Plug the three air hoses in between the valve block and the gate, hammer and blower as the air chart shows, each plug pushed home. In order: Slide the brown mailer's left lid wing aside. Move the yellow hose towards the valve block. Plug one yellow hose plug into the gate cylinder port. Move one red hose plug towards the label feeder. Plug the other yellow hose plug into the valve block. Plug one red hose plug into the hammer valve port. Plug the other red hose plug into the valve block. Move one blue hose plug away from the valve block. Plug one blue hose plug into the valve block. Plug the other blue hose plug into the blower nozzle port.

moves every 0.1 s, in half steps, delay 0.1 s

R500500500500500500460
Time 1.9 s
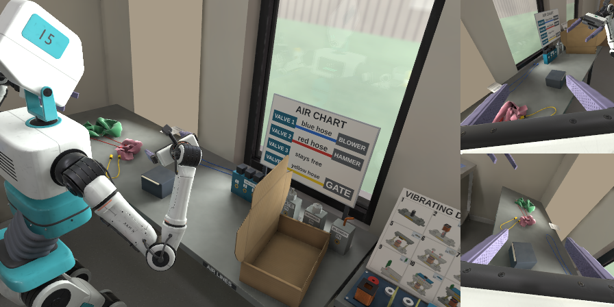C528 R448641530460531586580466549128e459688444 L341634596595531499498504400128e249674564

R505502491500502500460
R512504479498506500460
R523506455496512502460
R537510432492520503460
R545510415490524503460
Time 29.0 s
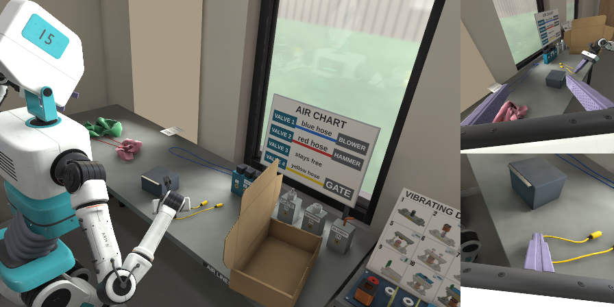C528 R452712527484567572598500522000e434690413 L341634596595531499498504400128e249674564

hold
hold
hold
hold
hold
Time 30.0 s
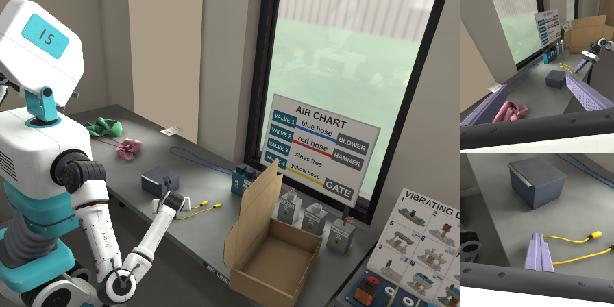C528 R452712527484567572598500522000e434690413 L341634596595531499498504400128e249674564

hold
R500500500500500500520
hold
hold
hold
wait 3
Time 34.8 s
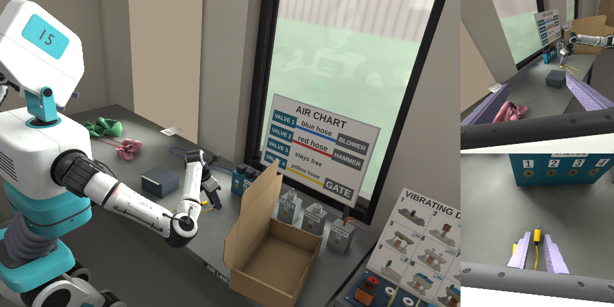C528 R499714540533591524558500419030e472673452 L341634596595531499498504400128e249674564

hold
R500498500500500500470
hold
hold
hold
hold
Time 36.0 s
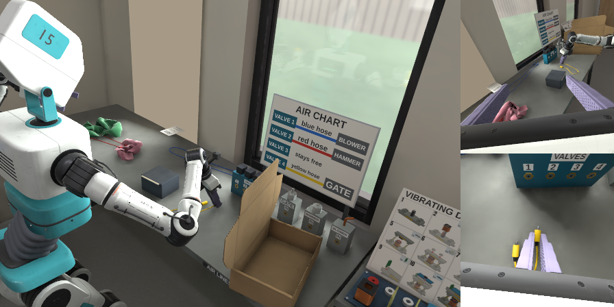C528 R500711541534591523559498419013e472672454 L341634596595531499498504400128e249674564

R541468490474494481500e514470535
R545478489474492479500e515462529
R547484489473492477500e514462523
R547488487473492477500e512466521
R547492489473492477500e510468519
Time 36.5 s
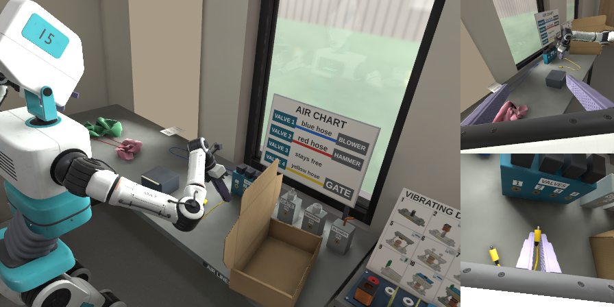C528 R511703538549587505561470427013e476663462 L341634596595531499498504400128e249674564

R547492489475492476500e510468515
R549492489475492476500e507472513
R551494486475492476500e505476513
R555494484477492476500e507470509
R560496481477492476500e507468507
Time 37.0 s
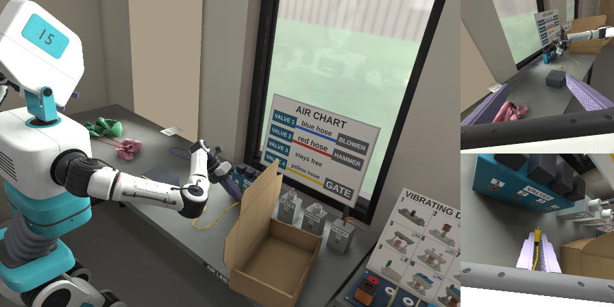C528 R524701534567573489556440443013e479655467 L341634596595531499498504400128e249674564

R570498474475494475500e505470506
R577502468477494476500e504476502
R584506459482496480500e503488490
R585512451488498485500e502500482
R575514452493498491500
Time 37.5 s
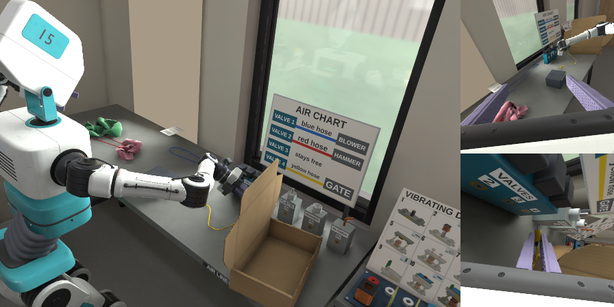C528 R544701526582553479543418461013e480648468 L341634596595531499498504400128e249674564

R562514455
R541512467
R524508481500500500500
R511504493
hold
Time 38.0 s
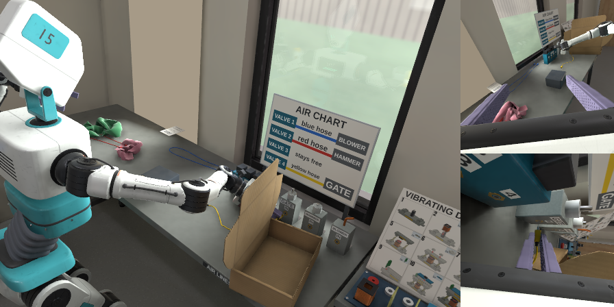C528 R559704516585549478539415464013e480649463 L341634596595531499498504400128e249674564

hold
hold
R503498506
R505498513
R508498515
R510498515
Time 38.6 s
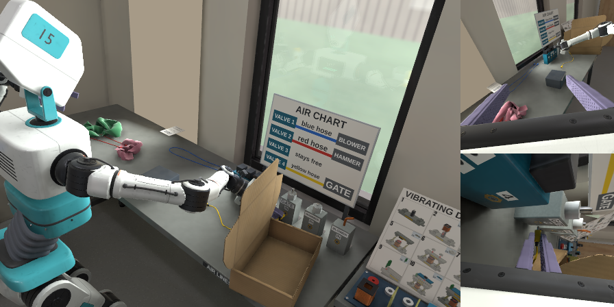C528 R560704517585549478539415464013e480649464 L341634596595531499498504400128e249674564

R510498515502498498500
R510496517504496496500
R510494519504494498500
R510494521504492498500
R510494519
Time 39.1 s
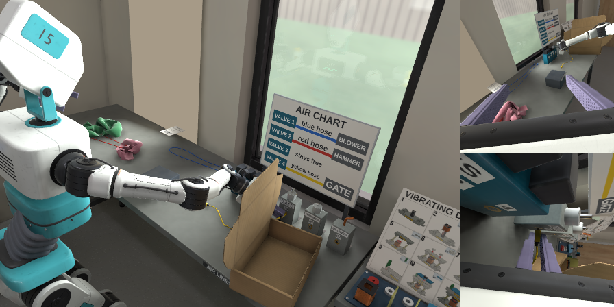C528 R562704519584549478540415464013e480650467 L341634596595531499498504400128e249674564

hold
hold
R508492519504496498500
R506492521502498498500
R507492523502498498500
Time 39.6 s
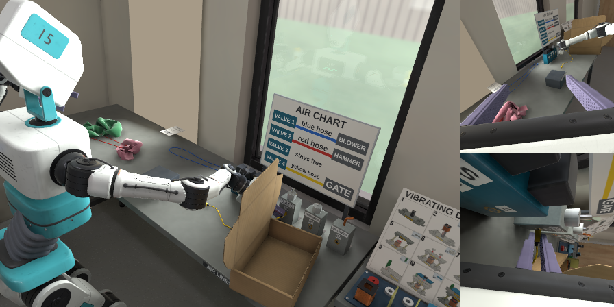C528 R562704519584550477540416464013e480650467 L341633596595531499498504400128e249674564

R507492523502498498500e500490518
R507492523e502486516
R506492521504496498500e501488512
hold
hold
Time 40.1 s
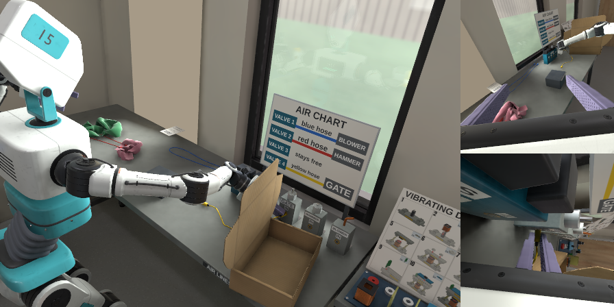C528 R562704520582550474540416464013e479648471 L341634596595531499498504400128e249674564

hold
R506492521504492496500
R506492521505490493500
R506492521505488493500
R507492523506488495500
R507492523506490495500
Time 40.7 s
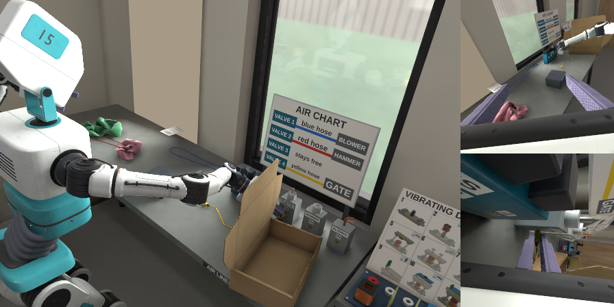C528 R562704520584549476540415465013e480648470 L341633596595531499498504400128e249674564

R506492521506490495500
hold
hold
R501496508502496498500
R498498500500500500500
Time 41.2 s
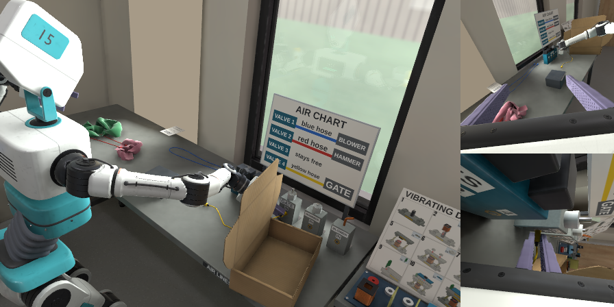C528 R562704520584549478540415464013e480647469 L341634596595531499498504400128e249674564

R496500498
R496500498
hold
hold
R498500500500500500514 L500518500500500500460
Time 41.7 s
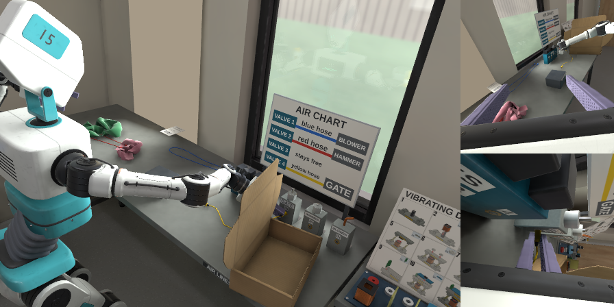C528 R562704520585549479540415464013e480647468 L341634596595531499498504400128e249674564

L502538500498498502460
L506568499496496502460
R496498500 L508594503496496504500
R487490505 L509606507496496504460e513544432
R475482513 L511608511497494506460e511534432
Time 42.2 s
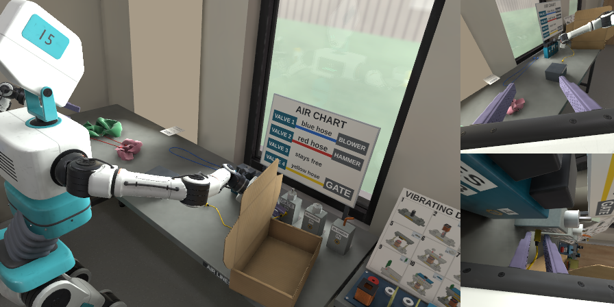C528 R561704521585549479540415464027e480647468 L343651597595533501500502400089e251682555

R464476518500498502500 L512610515497494508460
R456474525502496504511 L514608523499494510469
R449478532507486505500 L516606533499494510500
R444486536511476509500 L519600542499494512500
R446490536513470513500 L520590556498496516500
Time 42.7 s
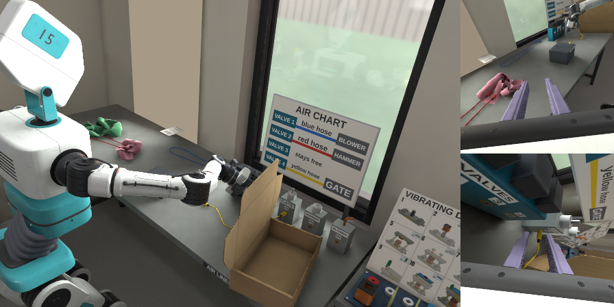C528 R550698527584552487545418465038e481644465 L347681603592539505505500400038e255690541

R450492538514468515500 L522576574498498520500
R452494537512468515500 L522556590499500526500
R453494533512468515500 L521538598499500528500
R457494531512468515500 L525526602499502528500
R461496526512470517500 L531520597499502528500
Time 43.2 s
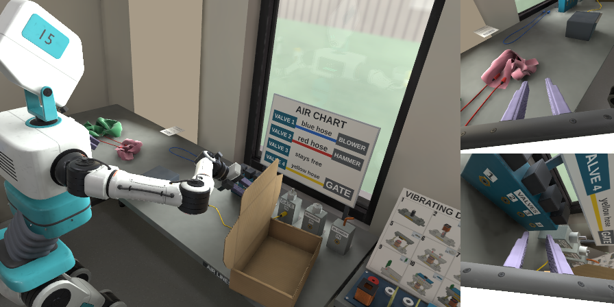C528 R536695537576562519565429472038e481641452 L354698625582558503504499400038e255684563

R465498526510470517500 L532514589501502524500
R468498524508470517500 L529510579502502520500
R470500519508468519500 L523506560501500514500
R472500517508468519500 L518502538501500510500
R475500515506468519500 L510498519
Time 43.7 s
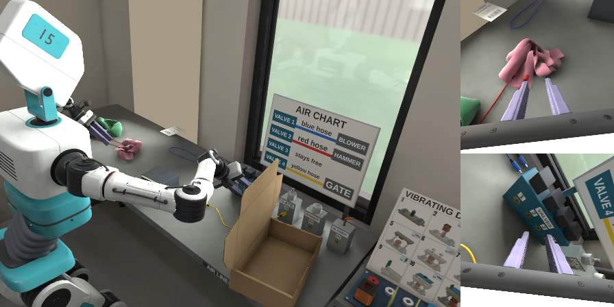C528 R526695543555571544582443489038e479640441 L362703645569572500501499400038e266671589

R477502513506468519500
R477500511504470520500
R477500507504470520500
R475500507504468522500
R472500503502468522500
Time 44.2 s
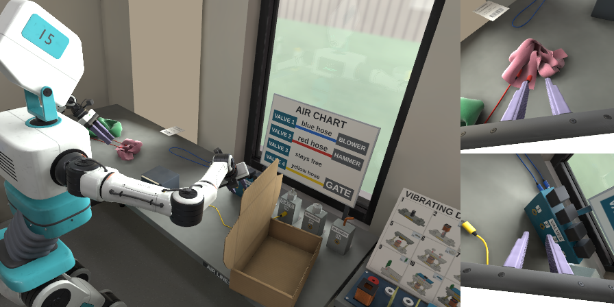C528 R520695546526576559591460512038e478639436 L362702647568573500501500400038e269670591

R466498502502468522500
R462498498502468522500
R457496495500468520500
R455494493500468520500
R453492491500470522500
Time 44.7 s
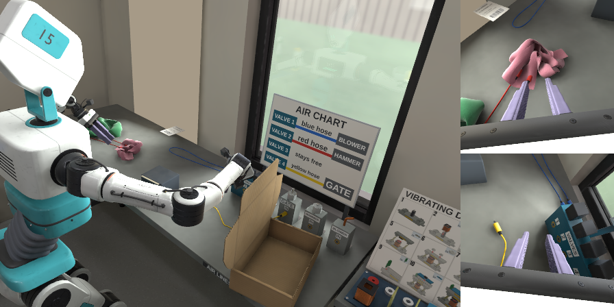C528 R510694546492577563589478539038e478640437 L362702647568573500501500400038e269670591

R451494489501470524500e507500523
R448494487498470522500
R448496483498472520500
R451514479498478518500
R457536476497484512500
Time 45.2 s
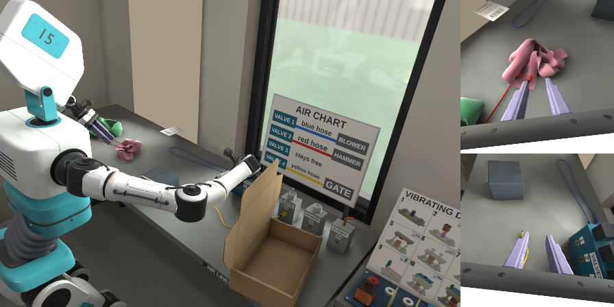C528 R496693542460572556578495562038e479641443 L362702647568573500501500400038e269670591

R470540481499490506500
R485532488
R493518495498500502500
R500506498
R500502500500500500500
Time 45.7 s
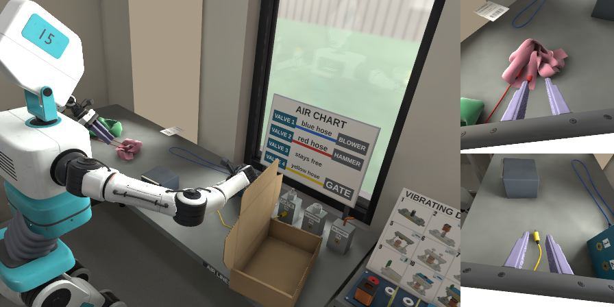C528 R491701538453571553575500566038e479643442 L362702647568573500501500400038e269670591

hold
L502500500500500500497
R498508502 L509506505
R495518507 L519514510500502502500
R491530511 L528524517500504502500
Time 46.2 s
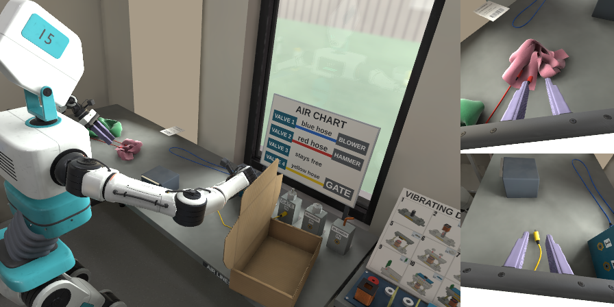C528 R490702539453571553575500566038e479644442 L364703647568573500501500400037e270671591

R488538515500498500500 L534530520500506502500
R486540518 L534532516
R488536515 L529532511502502502500
R489526511 L521528508
R493518507 L513522505
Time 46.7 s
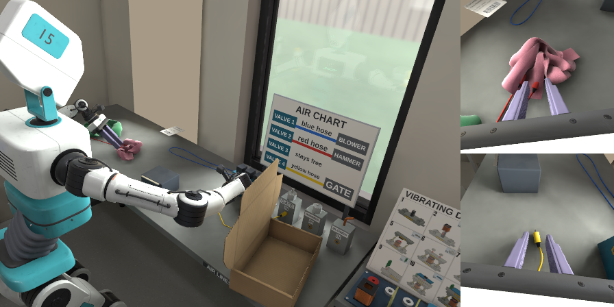C528 R487712543452571552574500567038e479647445 L372711651567574498496500400035e280675595

R494510505 L508512501
hold
hold
R500500500500500500462 L498500500500500500465
hold
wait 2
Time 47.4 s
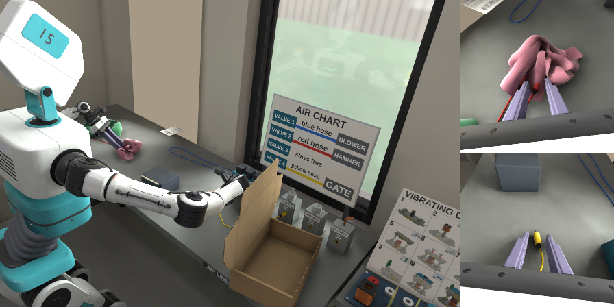C528 R486713544453571553574500567038e479648446 L374714652567574498497500400035e282676595

hold
hold
R500498500
R502488502 L493490495500500502500
R506472503500502500500 L483478488500500504500
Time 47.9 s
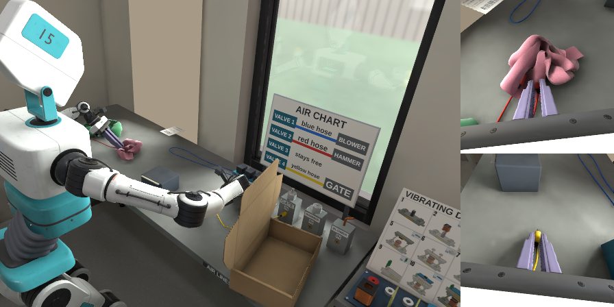C528 R486713544453571553574500567013e479648446 L373714652567574498497500400013e282676595

R515458504500512500500 L462476466500498514500
R523450508498522498500 L443482438499496524500e442472486
R531458509498530498500e497472472 L441488416499496528500
R533472509498534498500e497480476 L453494402499498528500
R537484506498534500500e495486476 L481496397498500520500
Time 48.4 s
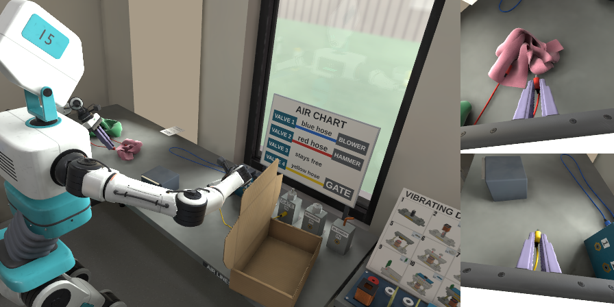C528 R491703545462572558583500555013e479644442 L362709639554584500500501400013e270669592

R537490506500536500500 L511496396497500512500
R537490506500536498500 L540496401498498504500
R536492502498536498500 L559494409498496496500
R538496500498534500500 L576496419499494490500
R540496500498534500500 L587498430500494484500
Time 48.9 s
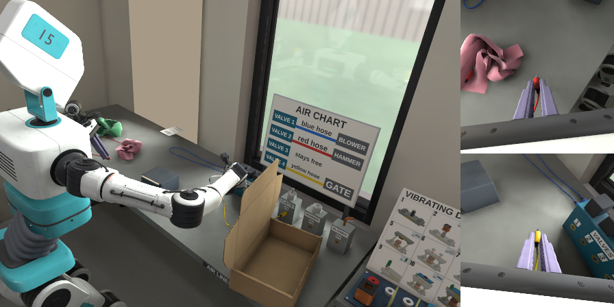C528 R501700547484573566597500524013e478641436 L367707612546589501502500400013e267668591

R542498498498536498500 L592500438500492482500
R542498494500536498500 L592500440500490482500
R542500494500536500500 L594500440500490482500e575564486
R543502491500536500500 L594502442502490482500
R545504489502536500500 L585508447502492484500
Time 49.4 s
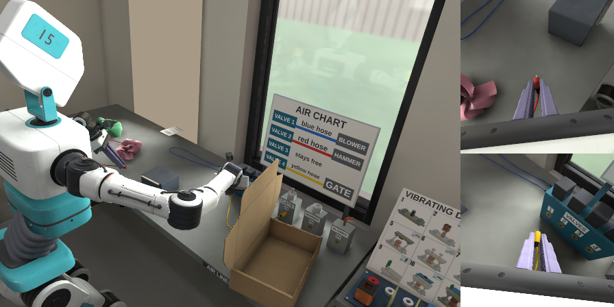C528 R512699546506574567600500491013e477639433 L392707594558581506511500401013e284684590

R547504487502536500500 L572514454503494488500
R547504485502536500500 L549518469501494492500
R547506485502536500500 L526518481
R548510483502536500500 L511512491500500498500
R552512480502536498500 L504506498
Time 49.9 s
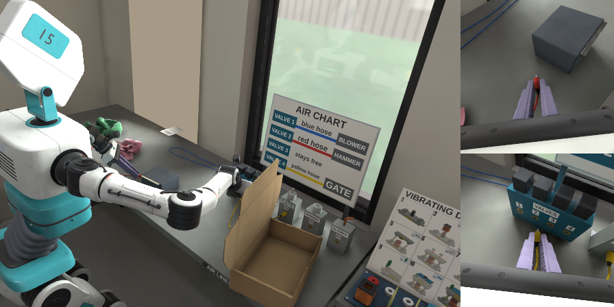C528 R525701542529573562591500458013e476639432 L409711584565575511517500401013e298694584

R548512479502532498500
R542510479502528498500
R532508482502520498500
R521506490502512498500
R510504495502506500500
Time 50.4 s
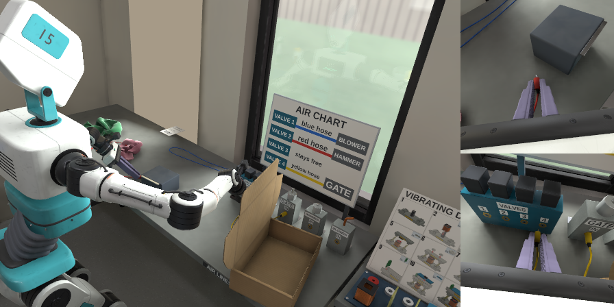C528 R537704537546571553576500435013e477640433 L409712583566575511516500401013e298695584

R502502498500502500500
hold
hold
L500506500
R500500502 L500512500500500500515
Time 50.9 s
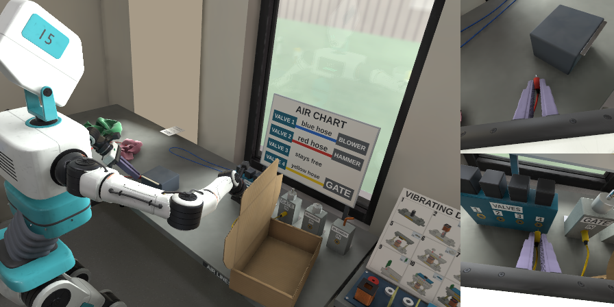C528 R538704536548571552574500433013e477640433 L409712583566575511516500401013e298695584

R505500506 L500510500
R509500511 L498502500
R509498513 L494488503500500502500
R511498511 L490474503500502504500
R511498513 L484462504499504508500
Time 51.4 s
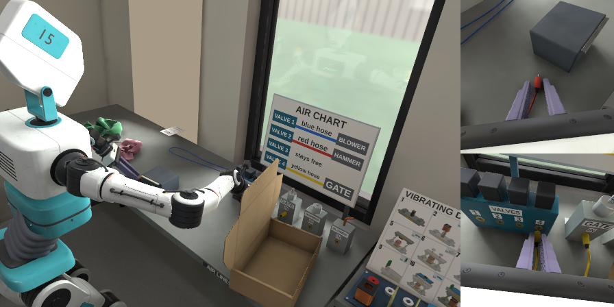C528 R540704538548571552574500433013e478640436 L409712584565575511516500401028e298695584

R512496517504500498500 L483454506497504510500
R512494519 L485462506497504510500
R514492519506498495500 L490476503
R512492519
L500498502500500502500
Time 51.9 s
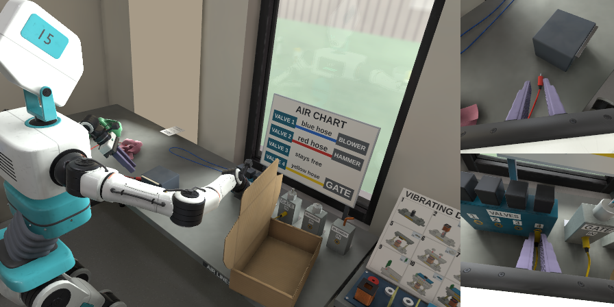C528 R541704539547571552574500433013e478641438 L405703584560579508513500401028e302690590

R507492513
hold
L502502500
hold
R505494510504500498500
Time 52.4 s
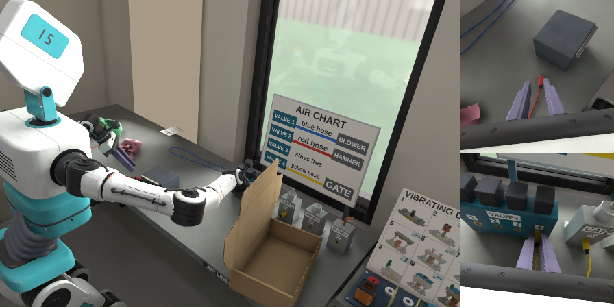C528 R542704540548570553574500433013e478641438 L405702585560580508513500401028e303689591

R500498502502500500500
R498500498500500500500e500492496
R496500498
hold
hold
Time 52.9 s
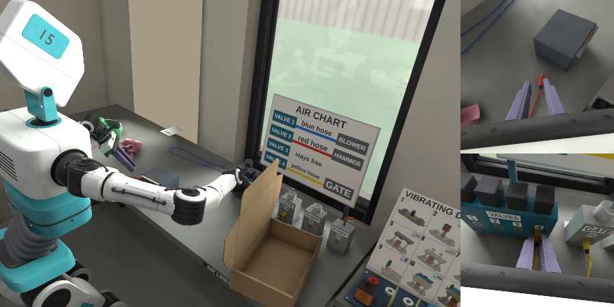C528 R542704540548570553574500433013e478640438 L405702585559580508513500401028e303690591

R498500498500498500514 L487494507500500502512
R498500500 L468488518499500506500
L445480532497500510500
R498498498 L426474544498498514500
R493484495 L415472551498498516500
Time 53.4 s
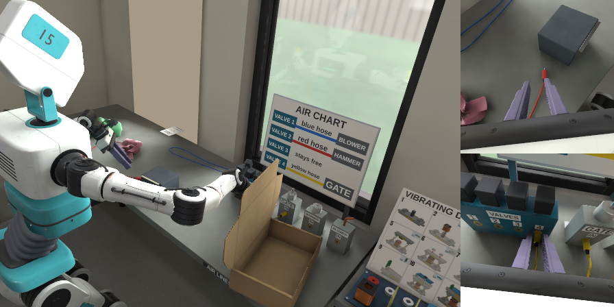C528 R542704540548570553574500433027e478640438 L398700589556583507513500401040e298686593

R483470496498502502500 L413472556498500516500e447460514
R460456502493506507500 L414476560498500516500
R435448515487510511506 L414480562498500514500e432448507
R421454529486514516500 L416486565499500510500
R412466540484518518500 L421492571501502506500
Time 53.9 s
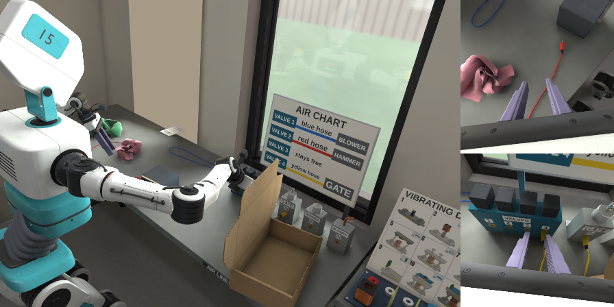C528 R533695541547575548572500430033e478637437 L374693604544590506514500401040e282674597

R408476546482518520500 L432504578
R407480548482518520500 L445514586500502498500
R404484546484516520500e505476588 L461524591501504494500
R402484545486516518500e499472587 L478532595501504492500e497510492
R402488541490516515500e493476583 L498536597503504492500e525526507
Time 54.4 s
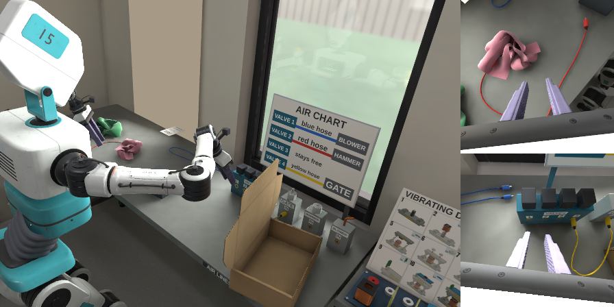C528 R508688553538588528559500420033e481632458 L358694626544590504511499401040e267665592

R402490541492516515500 L520538592503504490500
R402488539491514513500 L537532579503504490500
R399488537493512513500 L543528562503504492500
R399490535495512511500 L537518542
R399494533495512509500 L525510524502500498500
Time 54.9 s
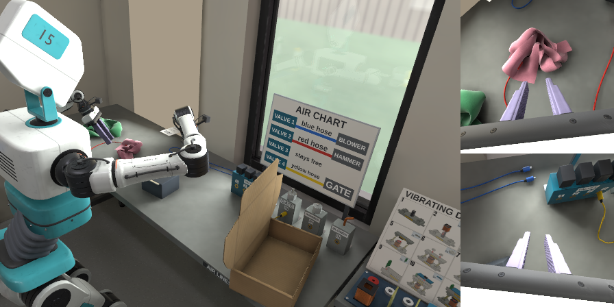C528 R480684564530594516547500412033e478627480 L362704649552585503506499400040e278671596

R397494531497512508500 L513504511502500498500
R397494531499512506500
R399496529498512504500
R399500529499512506500
R397502529499512506500
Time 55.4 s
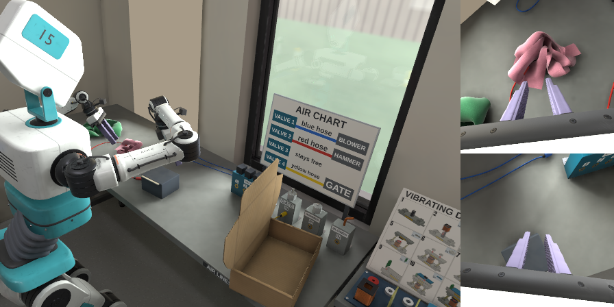C528 R452683572525596510536500407033e469625499 L366705652554584503506500400040e282672598

R397506531498512504500e445494568
R399510531498514504500e441494565
R401518531500516504500
R408538524500518502500
R417554517500518500500
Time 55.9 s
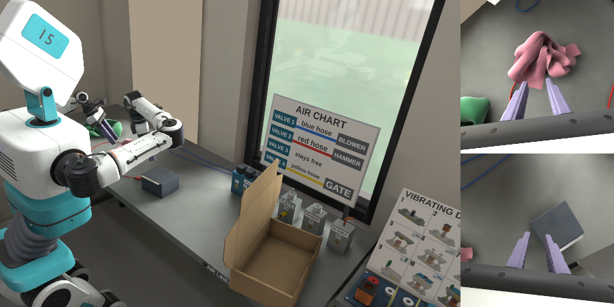C528 R424685581522597505523500403033e454624517 L366705652554584503506500400040e282672598

R433562509502514498500
R448558504502512498500
R466544500502510500500
R482528500
R492514499500502500500
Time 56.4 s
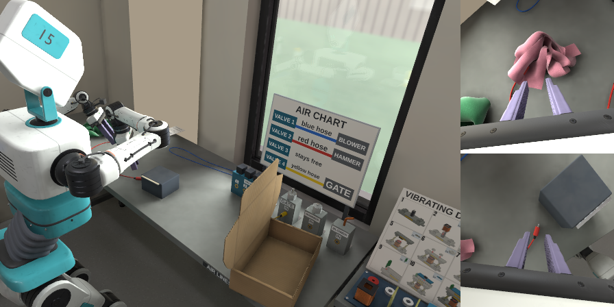C528 R407700583524597502509500400033e442631527 L366705652554584503506500400040e282672598

hold
hold
hold
L509504507500504500500
L518506514500510500500
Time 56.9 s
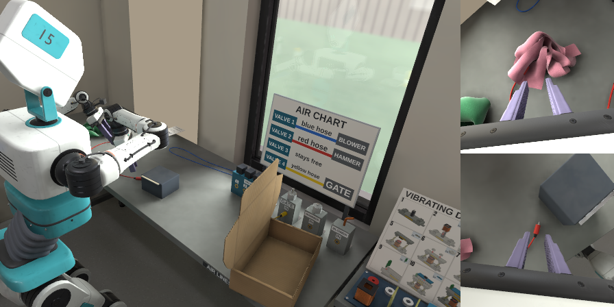C528 R406701583524597502508500400033e441632527 L366705652554584503506500400040e282672598

L526510519500514502500
R500502500 L531512523500516502500
R504516502500502500500 L533512525500516502500
R508534501500504500500 L533516523500514502500
R510548501500504500500 L528522517502510502500
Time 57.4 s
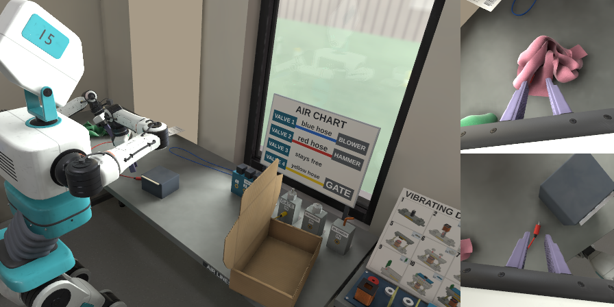C528 R406703583524597502508500400033e441633527 L373708658553585496493499400040e294671603

R510552501500504500500 L521526512502506500500
R508542501 L515524508
R508528501 L511518505500500500500
R504514500 L504510504
hold
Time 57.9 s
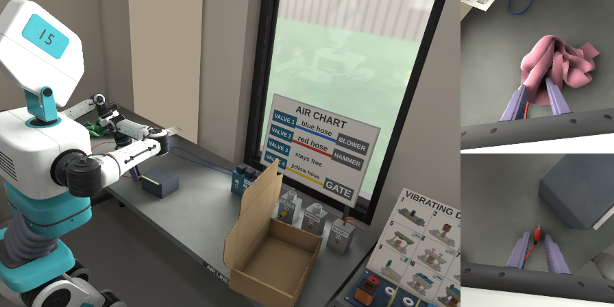C528 R409714583525597501505500400033e442639527 L378714661552585493487500401040e302670604

hold
R500500500500500500467 L500500500500500500460
hold
hold
hold
